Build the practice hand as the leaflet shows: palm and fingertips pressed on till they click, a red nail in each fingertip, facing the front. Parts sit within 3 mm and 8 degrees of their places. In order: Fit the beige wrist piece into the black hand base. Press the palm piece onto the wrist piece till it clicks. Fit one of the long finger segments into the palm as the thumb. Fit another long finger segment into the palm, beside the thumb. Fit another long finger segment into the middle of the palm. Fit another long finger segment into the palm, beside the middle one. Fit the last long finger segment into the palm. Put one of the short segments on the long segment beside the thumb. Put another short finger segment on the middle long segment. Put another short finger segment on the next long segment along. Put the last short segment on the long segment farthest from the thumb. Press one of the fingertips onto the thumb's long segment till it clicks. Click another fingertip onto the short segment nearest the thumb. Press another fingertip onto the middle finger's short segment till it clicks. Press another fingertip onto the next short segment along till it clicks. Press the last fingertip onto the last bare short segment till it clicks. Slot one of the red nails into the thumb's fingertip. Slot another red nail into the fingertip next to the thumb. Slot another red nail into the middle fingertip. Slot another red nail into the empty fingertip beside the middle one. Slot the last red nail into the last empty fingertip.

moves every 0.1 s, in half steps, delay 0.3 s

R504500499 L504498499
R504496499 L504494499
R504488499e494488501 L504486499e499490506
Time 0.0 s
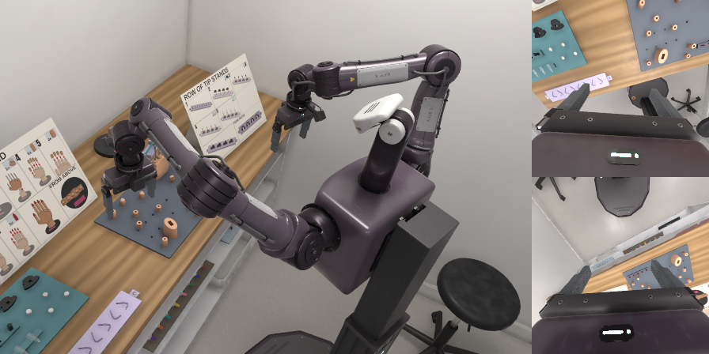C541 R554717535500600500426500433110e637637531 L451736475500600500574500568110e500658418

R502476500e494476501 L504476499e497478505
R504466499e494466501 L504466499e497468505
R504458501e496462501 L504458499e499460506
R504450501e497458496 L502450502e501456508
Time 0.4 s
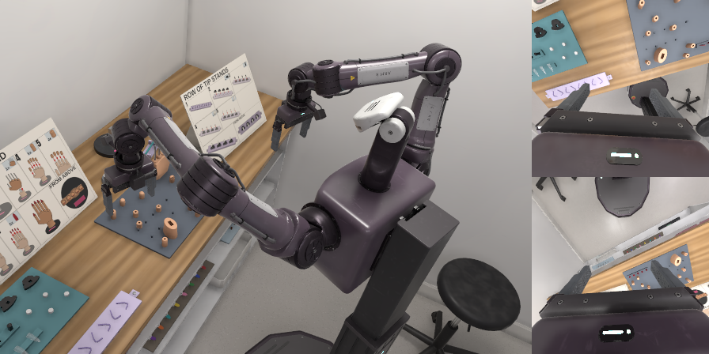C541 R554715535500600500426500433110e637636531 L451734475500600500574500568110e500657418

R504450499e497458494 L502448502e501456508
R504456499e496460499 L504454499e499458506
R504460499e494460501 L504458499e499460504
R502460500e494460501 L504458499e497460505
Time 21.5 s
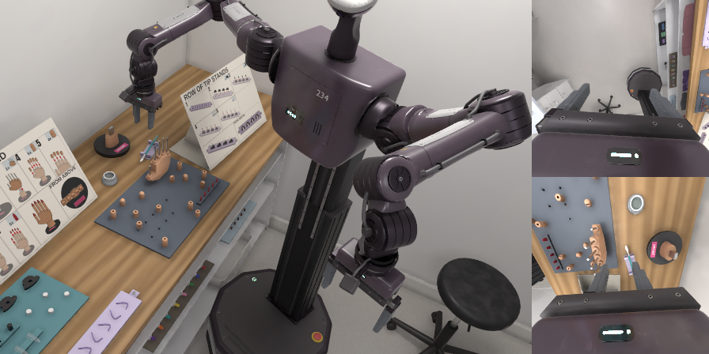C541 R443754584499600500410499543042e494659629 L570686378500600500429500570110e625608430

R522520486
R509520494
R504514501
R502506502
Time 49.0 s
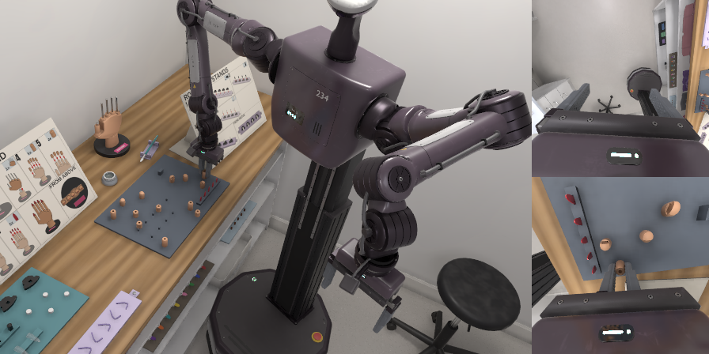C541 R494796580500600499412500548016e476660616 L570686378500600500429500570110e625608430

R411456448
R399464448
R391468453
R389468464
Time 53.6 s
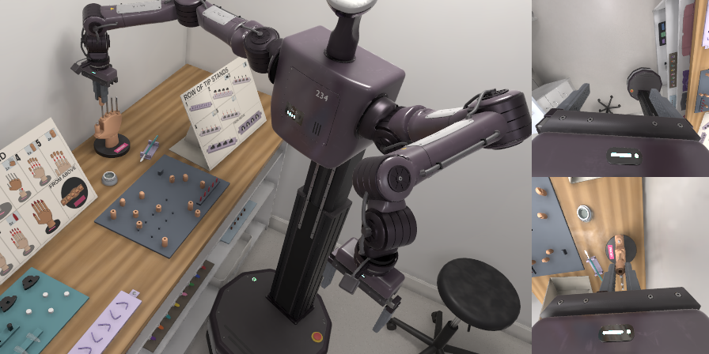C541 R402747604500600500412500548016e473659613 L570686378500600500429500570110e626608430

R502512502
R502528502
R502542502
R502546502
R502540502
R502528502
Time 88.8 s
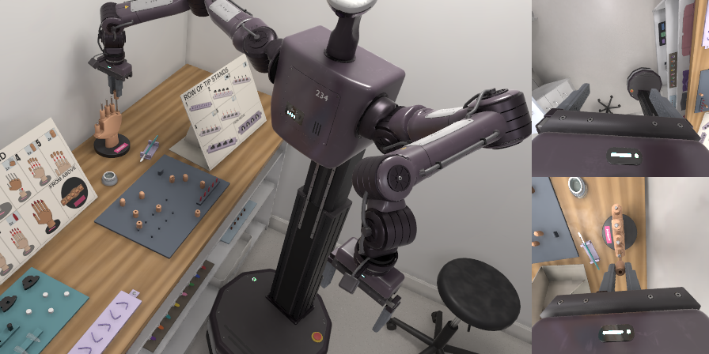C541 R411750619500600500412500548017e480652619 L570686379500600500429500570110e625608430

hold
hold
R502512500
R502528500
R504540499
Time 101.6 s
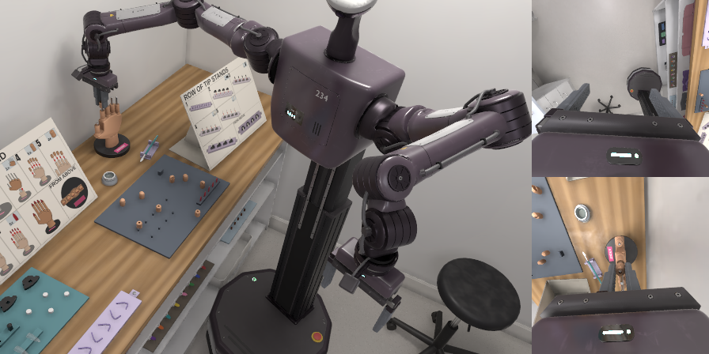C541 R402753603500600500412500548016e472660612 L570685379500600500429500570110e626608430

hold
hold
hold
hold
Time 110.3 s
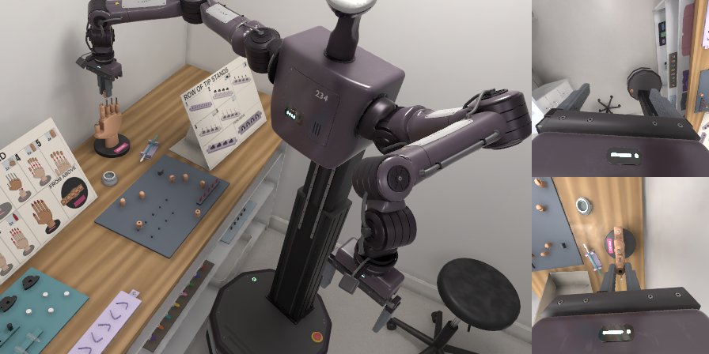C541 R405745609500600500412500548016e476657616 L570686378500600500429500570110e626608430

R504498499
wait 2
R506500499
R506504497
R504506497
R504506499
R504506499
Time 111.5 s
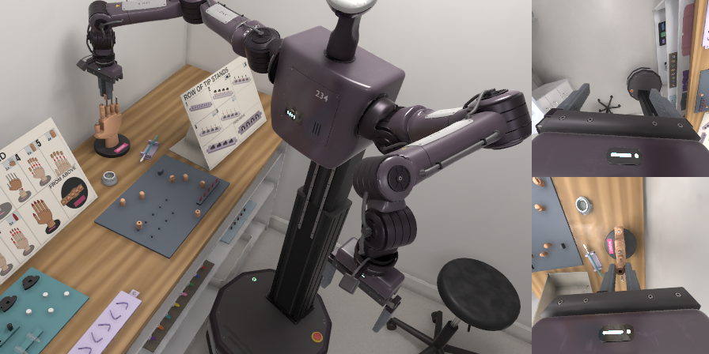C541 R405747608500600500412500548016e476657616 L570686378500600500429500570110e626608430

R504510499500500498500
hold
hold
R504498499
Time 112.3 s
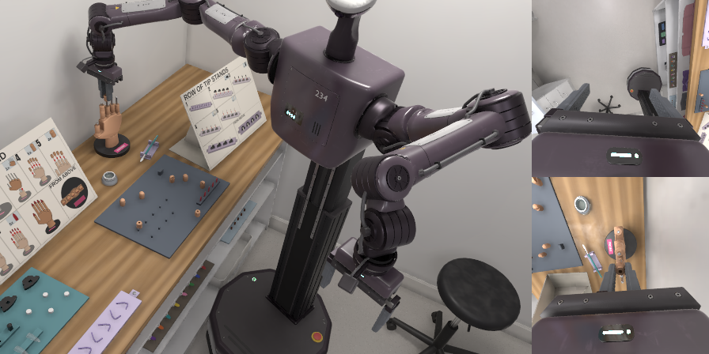C541 R405748609500600500412500548016e476658616 L570686379500600500429500570110e625608430

hold
R500500500
hold
R504498499
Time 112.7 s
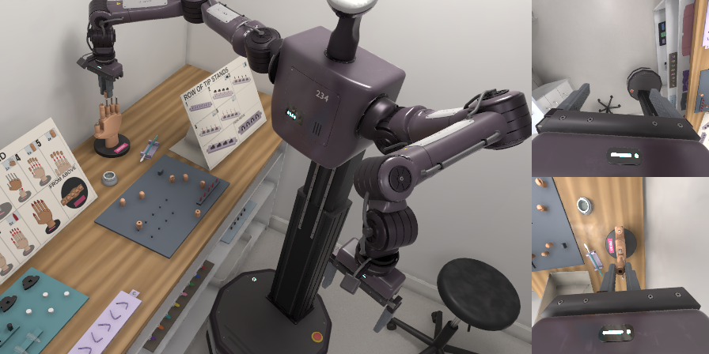C541 R405745608500600500412500548016e476657616 L570686378500600500429500570110e626608430

hold
hold
hold
R502500502
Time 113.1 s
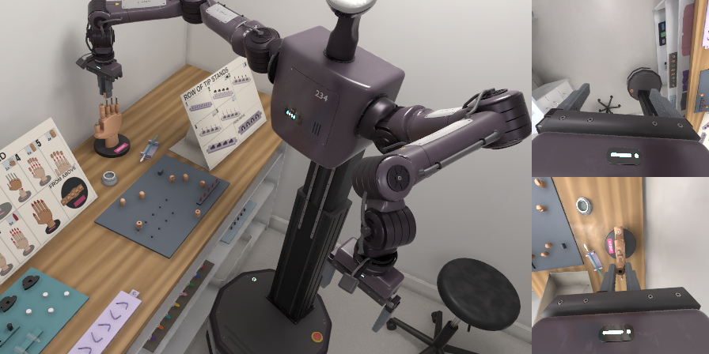C541 R405745608500600500412500548016e476657616 L570686379500600500429500570110e626608430

R502504502
R502506500
R504506499
R504504499
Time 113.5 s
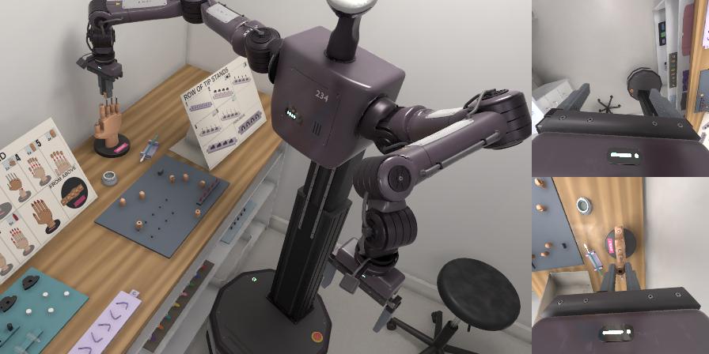C541 R405745609500600500412500548016e476657616 L570686378500600500429500570110e626608430

R504504499
R504506499
R504506499
hold
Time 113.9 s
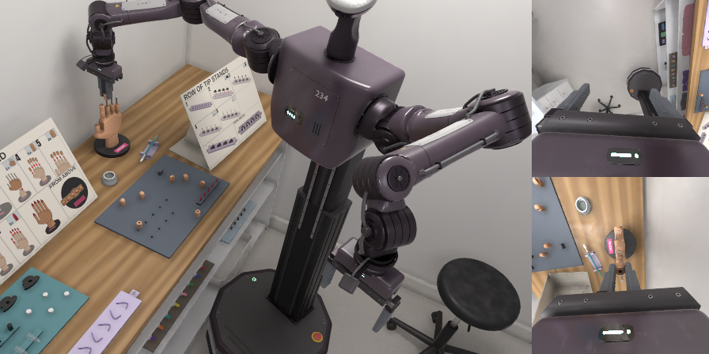C541 R405747609500600500412500548016e476657616 L570686378500600500429500570110e626608430

hold
R504498499
hold
R504500499
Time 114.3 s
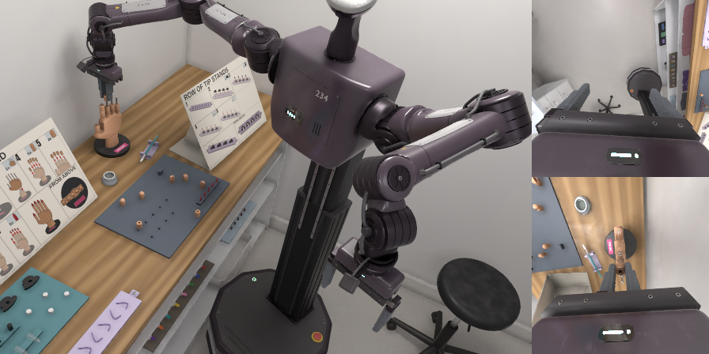C541 R405748609500600500412500548016e476658616 L570686379500600500429500570110e626608430

R504508499
R504516499
R504520499
R504518499
R504512499
R504508499500500500514
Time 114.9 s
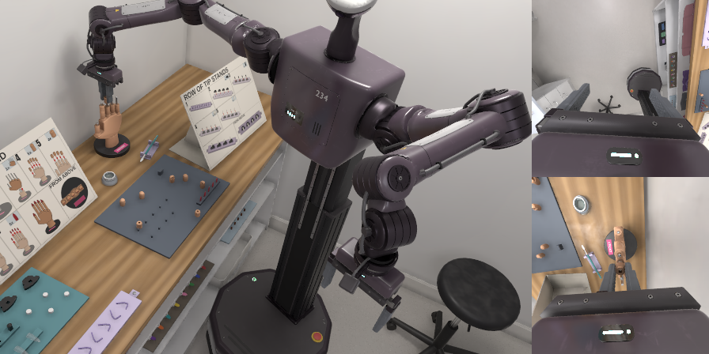C541 R405751609500600500412500548016e475658615 L570686379500600500429500570110e626608430

hold
hold
hold
hold
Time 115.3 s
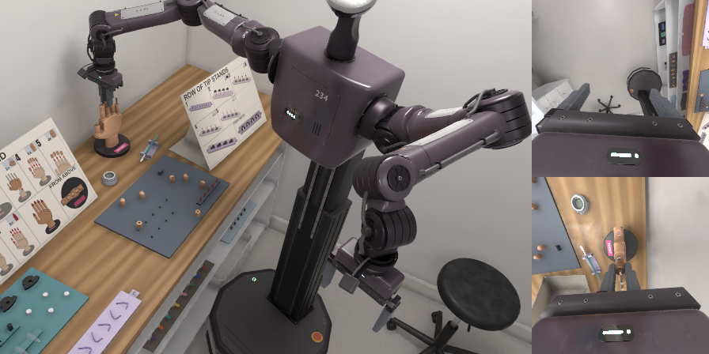C541 R405754609500600500412500548016e474659615 L570686379500600500429500570110e626608430

R502498502
hold
hold
hold
R504480499
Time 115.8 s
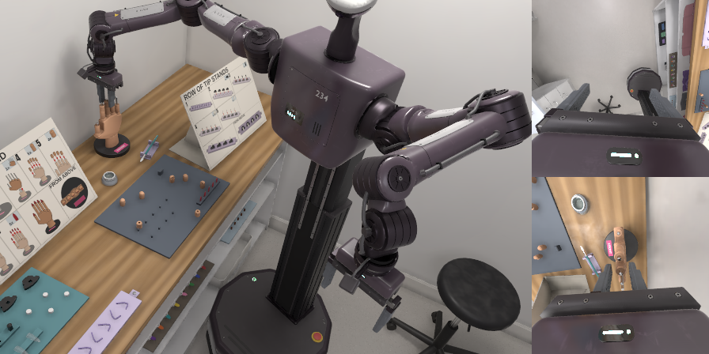C541 R405754609500600500412500548030e474659614 L570686378500600500429500570110e626608430

R504462499
R507454495
R511456484
R521472461
R531492437500498500500
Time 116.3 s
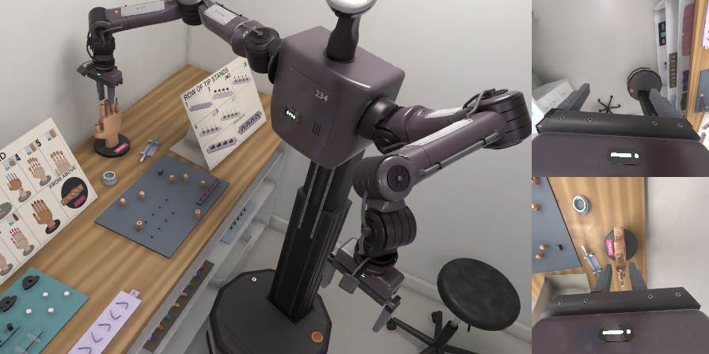C541 R405750608500600500412500548030e475658615 L570686378500600500429500570110e626608430

R541514415500496500500
R547528402500494500500
R550536399500494500500
R550540399498494500500
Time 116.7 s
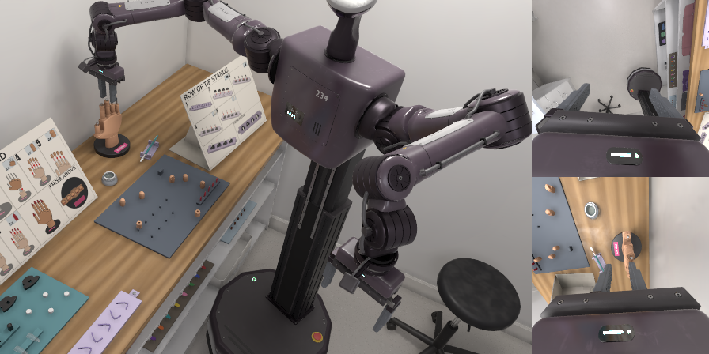C541 R408744602500600500412500548030e478656618 L570685379500600500429500570110e626608430

R550544399498494500500
R550546399500494500500
R548546399500494500500
R549546401500494500500
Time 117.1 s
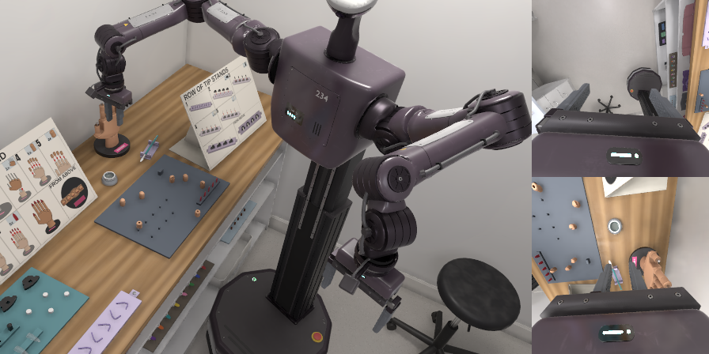C541 R419752578500600500410500543030e477657617 L570686378500600500429500570110e625608430

R549546401500494500500
R549546401498494500500e461532442
R549548401498494500500
R547548402500494500500
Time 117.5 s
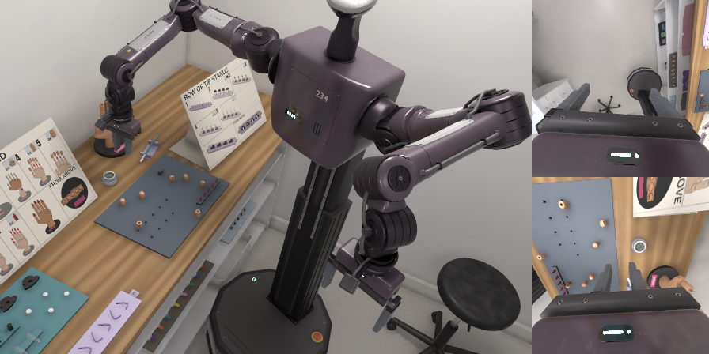C541 R430763555500600500408500539030e469662609 L570686378500600500429500570110e626608430

R548552408500494500500
R541550413
R534546431500496500500
R527540448
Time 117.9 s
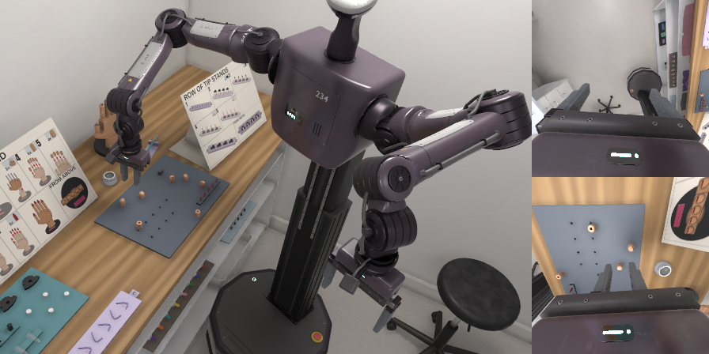C541 R440775533500600500406500535030e461671595 L570686378500600500429500570110e626608430

R518534468
R509526484
R505520495
R502514502
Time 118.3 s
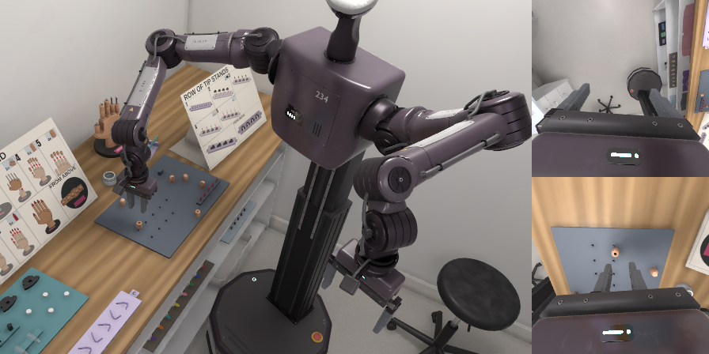C541 R448785516500600501405500532030e458679580 L570686378500600500429500570110e626608430

R500506502
hold
hold
hold
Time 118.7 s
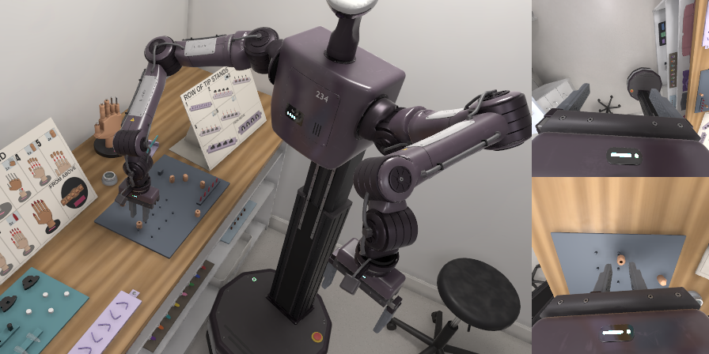C541 R449790514500600500405500532030e458682577 L570686378500600500429500570110e626608430

hold
hold
R501498504
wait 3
R500516500
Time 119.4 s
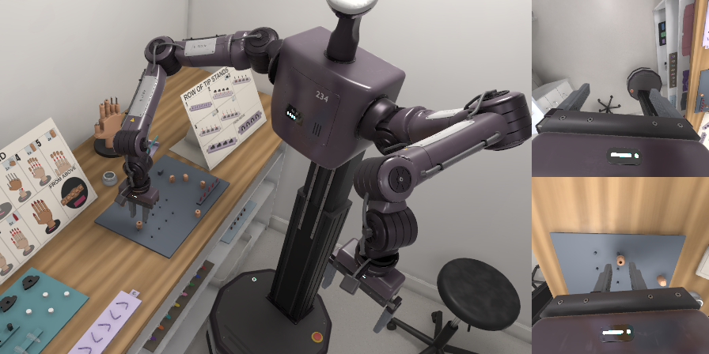C541 R449791514500600500405500532030e458682577 L570686378500600500429500570110e626608430

R500530500
R502534502
R502530502498500502500
R502522502
R500514502
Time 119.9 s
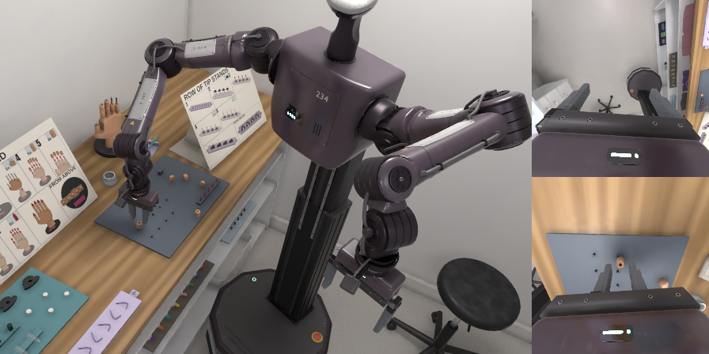C541 R449793514500600500405500532030e458684576 L570686378500600500429500570110e626608430

hold
hold
R502498500500500500470
hold
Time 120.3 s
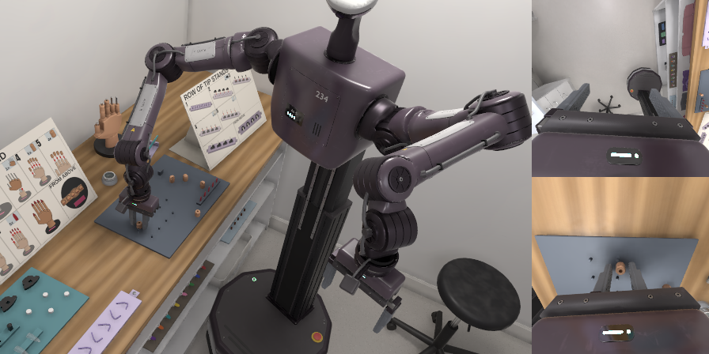C541 R448800514499600500405499532030e459686574 L570686378500600500429500570110e626608430

hold
hold
hold
hold
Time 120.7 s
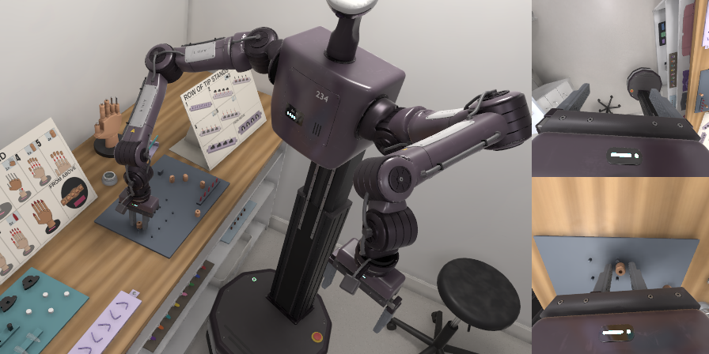C541 R449800514499600500405499532030e459686574 L570686378500600500429500570110e626608430

hold
hold
R501482504
R499462504
R492438512
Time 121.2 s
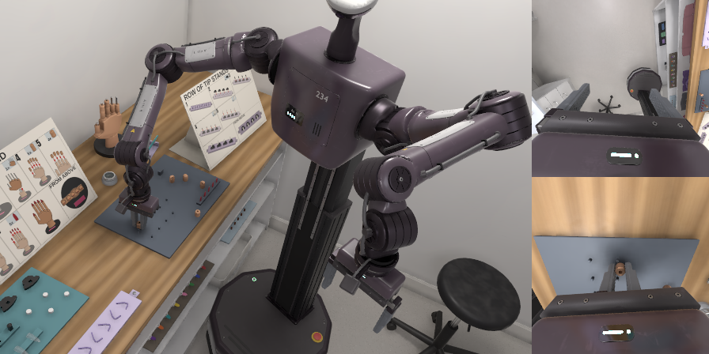C541 R449800514499600500405499532017e459686574 L570686378500600500429500570110e626608430

R484420525500502498500
R470414546500504498500
R457416563500504500500
R449426577500504500500
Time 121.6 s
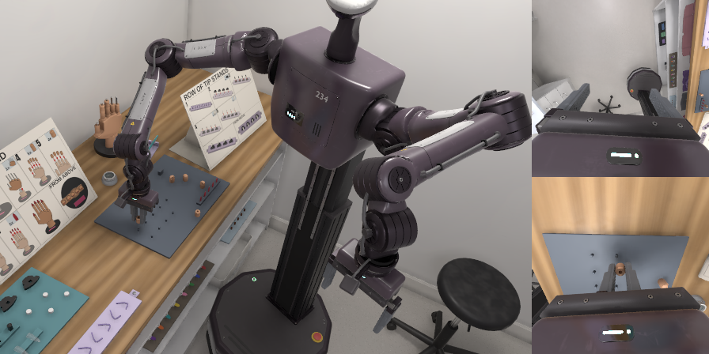C541 R448792515499600500405499532017e458683578 L570686378500600500429500570110e626608430

R445436584500506500500
R444444590500506500500
R444450594502506500500
R447454597502506500500
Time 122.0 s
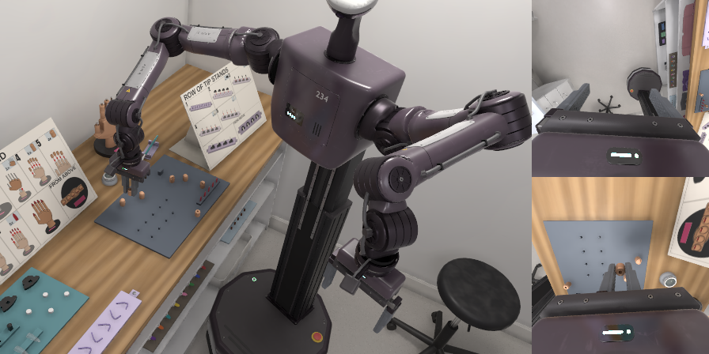C541 R439774528499600499406500535017e460672592 L570686378500600500429500570110e626608430

R451456599500504500500
R456458602500504500500
R461458605500506500500
R465458606500506500500
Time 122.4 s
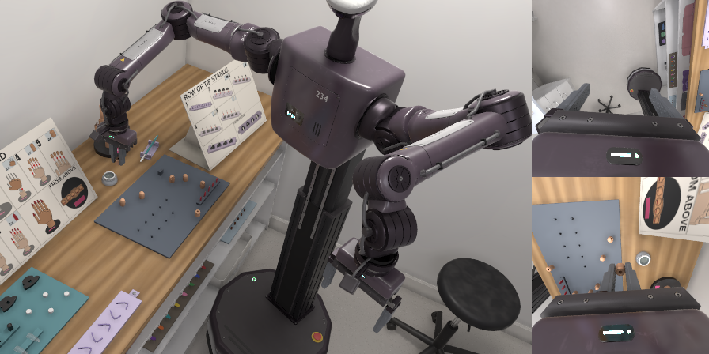C541 R426762549500600500408500539017e466665604 L570686378500600500429500570110e626608430

R467458608500506500500
R472460609500506500500
R478464610502504500500
R482466609502504500500e515496515
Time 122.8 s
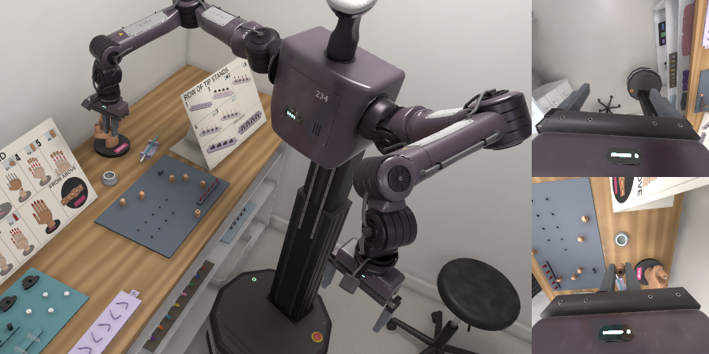C541 R416753572500600499410500543017e473659613 L570686378500600500429500570110e626608430

R485470603500504500500e510500510
R490480587500504500500e503500504
R495490570
R496502545
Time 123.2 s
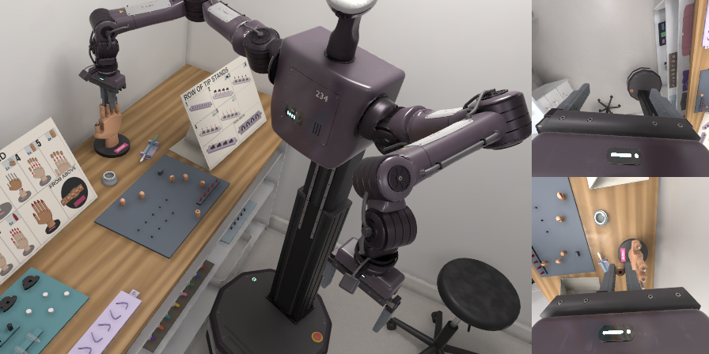C541 R410745596500600500411500546017e478656618 L570686378500600500429500570110e625608430

R499512527
R502514512
R505512503
hold
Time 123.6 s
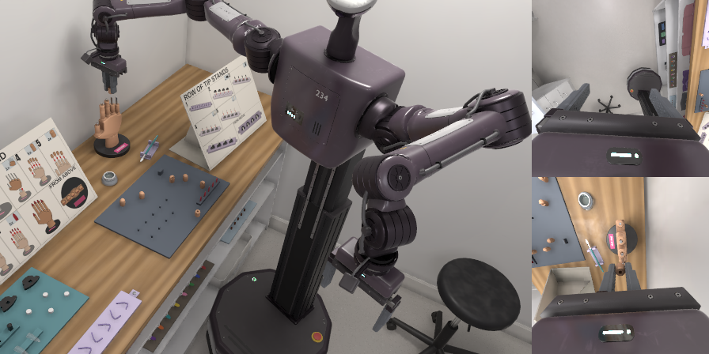C541 R408743612500600499412501548017e479656619 L570685379500600500429500570110e625608430

hold
hold
hold
hold
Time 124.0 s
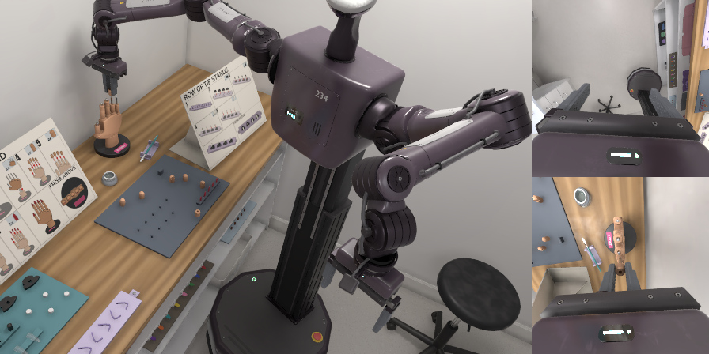C541 R408746614500600500412501548017e478656618 L570686378500600500429500570110e625608430

R504498497
hold
hold
hold
R504502499
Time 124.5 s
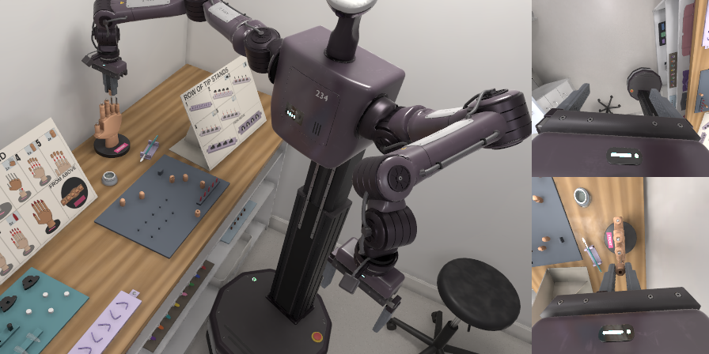C541 R408746614500600500412501548017e478656618 L570686378500600500429500570110e625608430

R502508500
R502508500500500502500
R502506500
R504504501
R504504501
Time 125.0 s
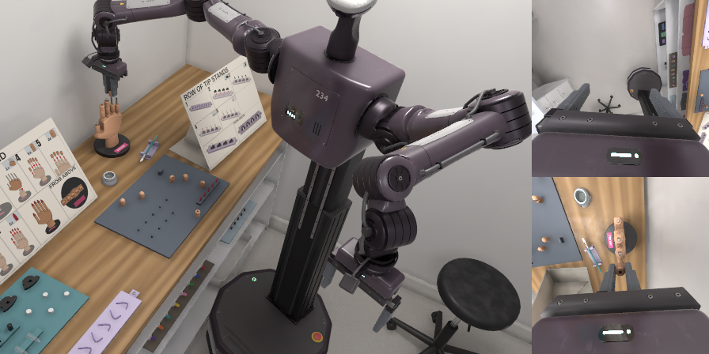C541 R408747614500600500412501548017e478656618 L570686379500600500429500570110e626608430

R504506499
R504506499
hold
hold
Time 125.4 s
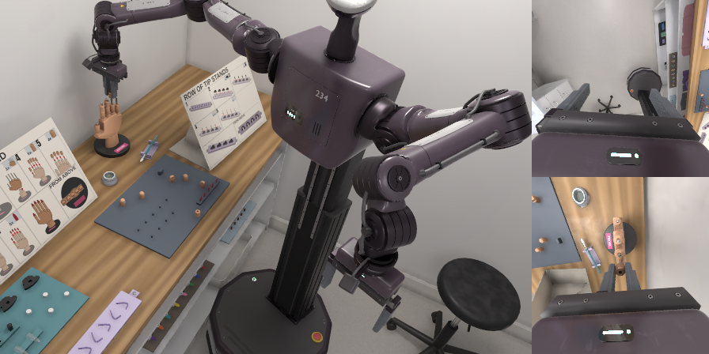C541 R408748614500600500412500548017e478656618 L570686378500600500429500570110e626608430

hold
R504508499
R504518499
R504520499
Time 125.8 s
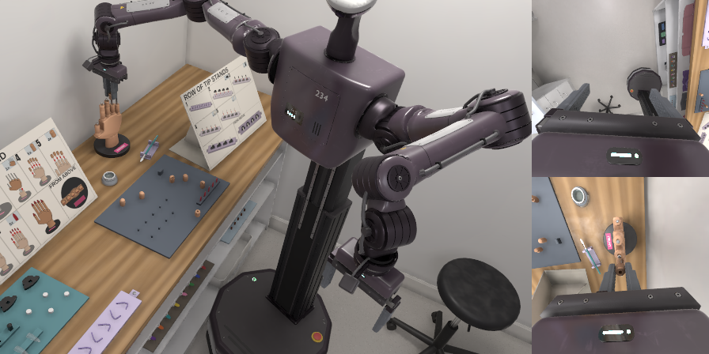C541 R408750614500600500412500548017e478656618 L570686378500600500429500570110e626608430

R504518499
R504512499
R504508499500500500513
hold
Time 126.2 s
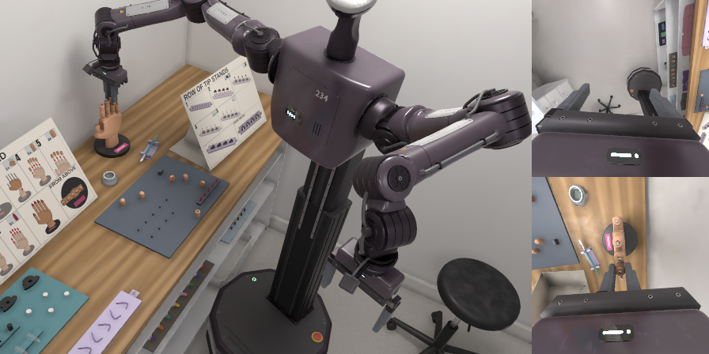C541 R408754614500600500412500548017e477657617 L570686378500600500429500570110e626608430

hold
hold
hold
R502498502
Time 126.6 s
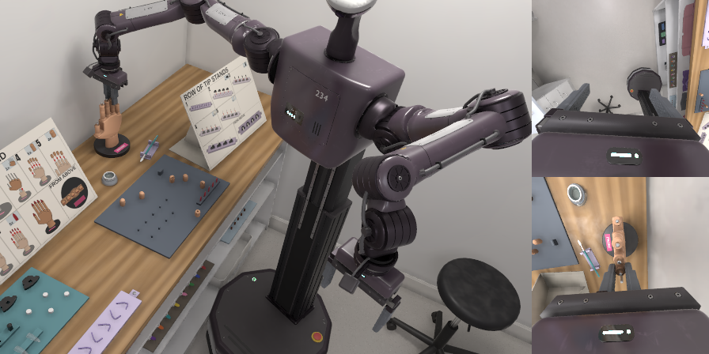C541 R408755614500600500412500548017e477657617 L570686379500600500429500570110e626608430

hold
hold
hold
R504480499
R504462499
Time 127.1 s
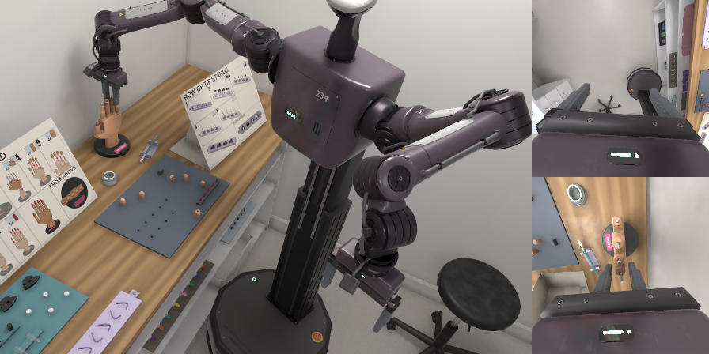C541 R408756614500600500412500548030e477657617 L570686378500600500429500570110e626608430

R510454498
R519456490
R541470478e531494527
R565488465e545484532
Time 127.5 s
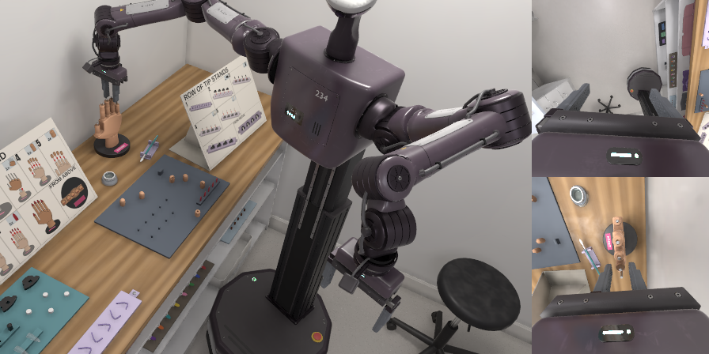C541 R408750614500600500412500548030e478657618 L570686378500600500429500570110e626608430

R583508452e546476530
R595520443e546476526
R598528437e541482521
R598534435e532494516
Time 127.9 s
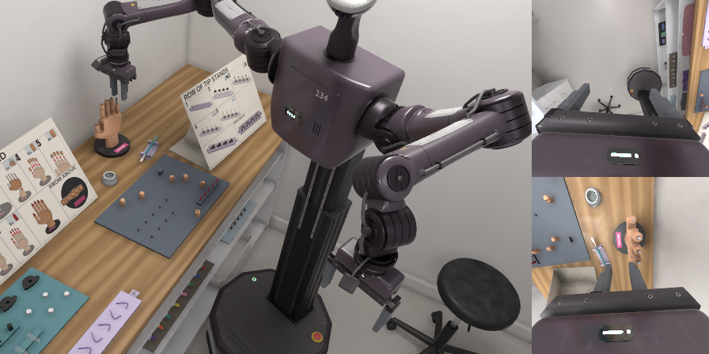C541 R416746609499600500412500548030e485654624 L570685378500600500429500570110e626608430

R593538432
R590540428
R590540428
R586540427
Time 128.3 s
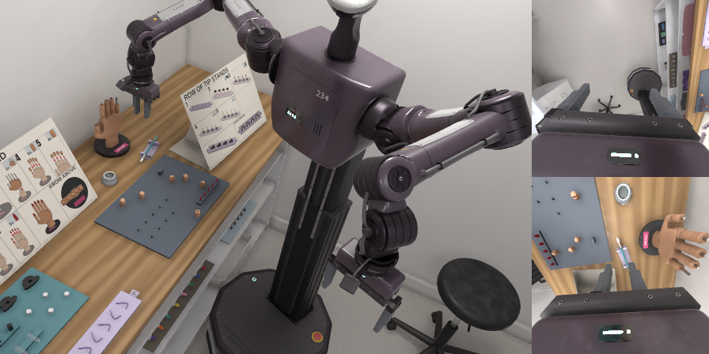C541 R439753593499600500412499548030e495650629 L570685378500600500429500570110e625608430

R583540423e469518486
R581540420e455528478
R576542417
R574542415
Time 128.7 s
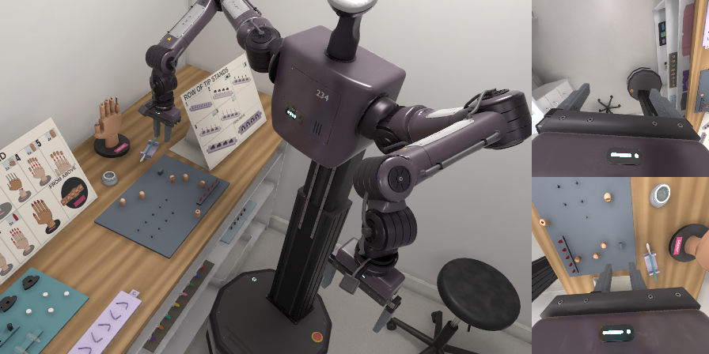C541 R459762577500600500412500548030e494650628 L570686378500600500429500570110e625608430

R572544415
R567544414
R563544415
R558544420
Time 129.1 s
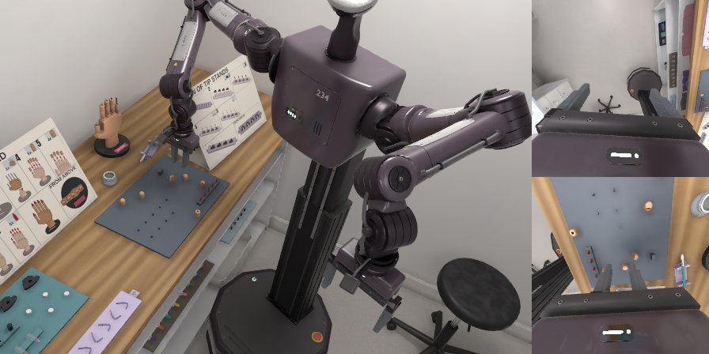C541 R476772558500600500412500548030e481657620 L570686378500600500429500570110e625608430

R547542434
R535538449
R522532467
R513526483
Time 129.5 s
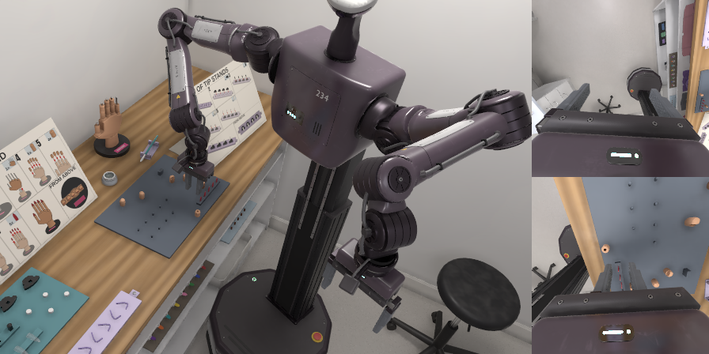C541 R487781541500600500412500548030e464670600 L570686378500600500429500570110e626608430

R505520495
R502514500
R500506502
hold
